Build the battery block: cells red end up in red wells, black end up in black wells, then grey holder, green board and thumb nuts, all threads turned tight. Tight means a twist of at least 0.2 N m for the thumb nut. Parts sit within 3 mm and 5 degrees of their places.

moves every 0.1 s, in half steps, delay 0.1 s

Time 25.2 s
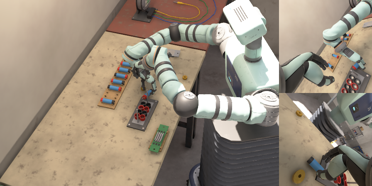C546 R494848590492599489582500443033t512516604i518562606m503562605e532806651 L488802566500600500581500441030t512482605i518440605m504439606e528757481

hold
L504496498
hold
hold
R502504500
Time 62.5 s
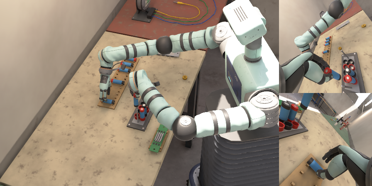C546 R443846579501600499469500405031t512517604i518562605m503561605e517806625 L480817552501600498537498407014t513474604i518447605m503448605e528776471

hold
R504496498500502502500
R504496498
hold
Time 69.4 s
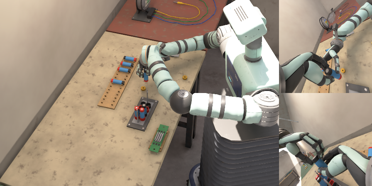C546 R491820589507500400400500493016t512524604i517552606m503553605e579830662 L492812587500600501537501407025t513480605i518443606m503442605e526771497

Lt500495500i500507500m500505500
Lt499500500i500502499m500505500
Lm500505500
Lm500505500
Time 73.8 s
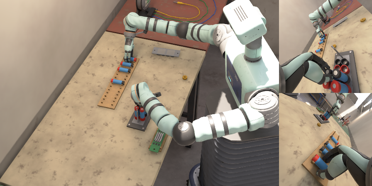C546 R470853657500600500468500405032t513517604i518562606m503561605e544811660 L482838559504600502537501407014t513475605i518449606m503449605e528790475

L504496498
hold
Rt500503500i500495499m501497500 Lt501489497i500508497m500503498
Rt500505500i500493499m501495500 Lt500496499i500503499m500501499
Rt500505500i500494500 Lt500501500i500499500m500499500
Rt500505500i500496500m500495500 Lt500501500m500499500
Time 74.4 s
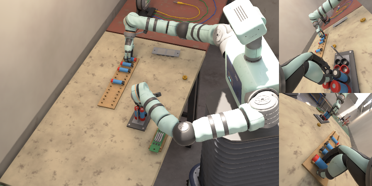C546 R470853657500600500468500405025t513520604i518557605m504558605e544811660 L482838559504600502537501407015t513476605i518448606m503449605e528790474

Rt500504500i500496500m500495500 Lt500502500i500498500m500498500
Rt500504500i500494500m500495500 Lt500502500i500498500m500497500
Rt500502500i500499500m499500500 Lt500505499i500493499m500494500
Rt500506498i500496498m500498499 Lt500505499i500492499m500493500
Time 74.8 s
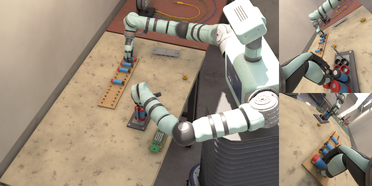C546 R470852657500600500468500405018t513523605i518554606m504554606e544811660 L482838559504600502537501407020t512479605i518446606m503446605e528790474

R504498500t501513496i499492497m500496498 Lt500504500i500494500
Rt502518493i499488495m500494497 Li500497500
R502494498t502517494i499488496
R502488498i500487496m500493498 L502490498
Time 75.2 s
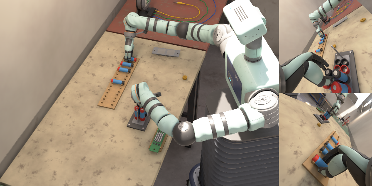C546 R470853657500600500468500405016t513526604i517554605m503554605e544811660 L482838559504600502537501407030t512482604i518439606m503440605e528790475

R504476494498502498500 L502480498i500501500
R509460478490508491500 L504464502500498500500
R514448457477516483500 L506448506500494500500t501500500
R521440435463526472500 L511432515500486500500t500499500
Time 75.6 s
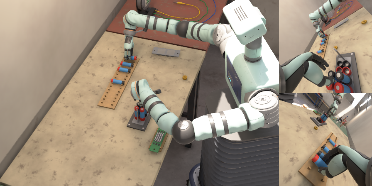C546 R471847654505600494464496407015t513525604i518553605m503553605e544810661 L482833559504600502539500408031t512483605i518440605m503440605e528787474

R528436415450534462500 L513418529500480502500
R533438402442540457500 L516412543498472502500
R535442396438544453500 L521414553496466502500
R537448392436544451500 L523428555498466502500
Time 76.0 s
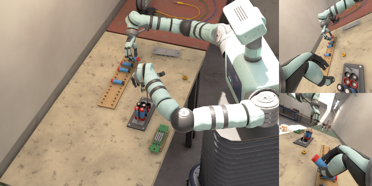C546 R477834634525586455437479425015t513525604i518553605m503553605e549810664 L485815567503600502554500416030t512482605i518440605m503440605e526774478

R541456388433544449500 L521444553498468504500
R542464384431546449500 L518466549498472502500
R542472382431548449500 L518482543500476502500
R541480390436544453500 L518494541500478502500
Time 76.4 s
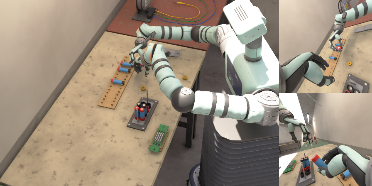C546 R485824608527542413409481463015t513525604i518553605m503553605e563821665 L489806579501600500572499431030t512482605i518440605m503440605e527761490

R535484406444538459500 L516498537500482502500
R527488433460526470500 L511508529500486502500
R518490459475516483500 L509514522500490502500e506496532
R509494480488508493500 L507520512
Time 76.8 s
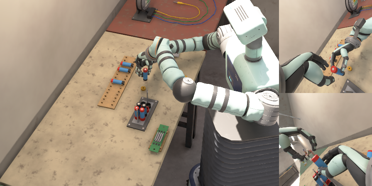C546 R491821590510504401401499490015t513525604i518553605m503553605e577832660 L491807587500600500580500440030t512482605i518440605m503440605e529758499

L504522502500498500500
L502516498
R502496498 L502508498
hold
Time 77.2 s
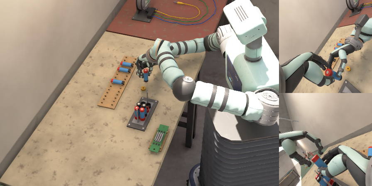C546 R491820589508500400400500492015t513525604i518553605m503553605e579833659 L492811588500600500581500442030t512482605i518440605m503440605e529759502

hold
L504496498
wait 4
R502498496
hold
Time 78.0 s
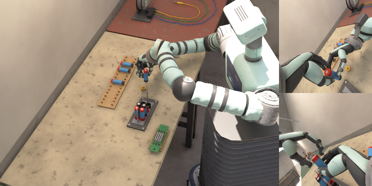C546 R491820589508500400400500492015t513525604i518553605m503553605e579833659 L492812588500600500581500442030t512482605i518440605m503440605e529759502

hold
hold
Lt500494500i500506500m500505500
hold
Li500506500m500505500
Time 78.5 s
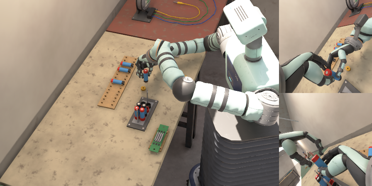C546 R491820589508500400400500492015t513525604i518553605m503553605e579833659 L492812588500600500581500442025t512480605i518442606m503442605e529759502

Lt500495500i500506500m500505500
Lt500501500i500506500m500505500
Lt500501500i500506500m500505500
Lt500498500i500502500m500501500
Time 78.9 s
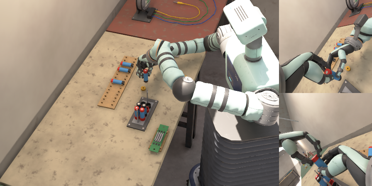C546 R491820589508500400400500492015t513525604i518553605m503553605e579833659 L492812588500600500581500442017t513477605i518449606m503447605e529759502

Rt501517495m501493497 Lt501489497i499504498m500501499
Lt502481494i499508496m501503498
Lt502478492i499512495m501505497
Lt502480493m501506497
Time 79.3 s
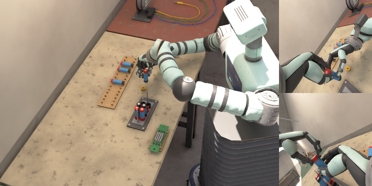C546 R491820589508500400400500492015t513525604i518553605m504553605e579833659 L492812588500600500581500442014t513475604i518449605m503448605e529759502

Li499513495
hold
hold
R502496500t501509497i499494498m500497498
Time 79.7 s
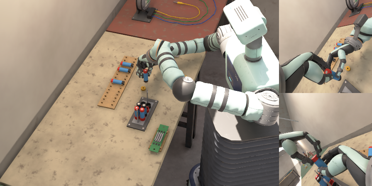C546 R491820589508500400400500492015t513525604i518553605m504553605e579833659 L492812588500600500581500442014t513475604i517450605m504448605e529759502

R502496502t500499500i500499500m500499500
R502496508i500501500m500501500
R501496516t500499500i500502500m500502500
R493498528506496506500t500498500i500502500m500503500 L504498490
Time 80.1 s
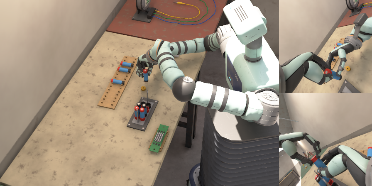C546 R491820590508500400400500492018t513523604i518554605m504554605e579833659 L492812588500600500581500442013t513475604i517450605m504448605e529759502

R484500537515490511500t500495500i500506500m500506500 L503498480
R470500538529480523500t500494500i500507500m500507500 L500496464
R458502534544470534500 L499496448498500498500
R447504527554462541500 L499498436
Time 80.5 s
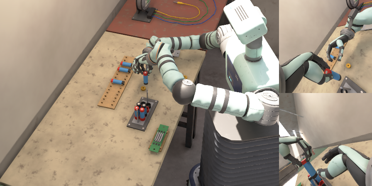C546 R486822598518518403403490480028t513519604i518560605m504560605e573831660 L492812582500600500581500442013t513475604i517450605m504448605e528759497

R443504521562458547500 L501500430
R443504519565458551500 L501504432498500498500
R445506519565456551500 L501508440
R445516519567456551500 L502514456
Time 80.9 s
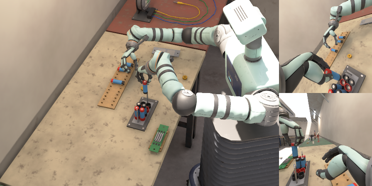C546 R473826604530566431422475443032t513517604i518562605m504562605e551819659 L491813568501600499581498442013t513475604i517450605m504448605e528758484

R445528517567458551500 L503516472
R447542515562458547500 L503514484
R451556514558462543500 L502508492500500498500
R463560512546470536500
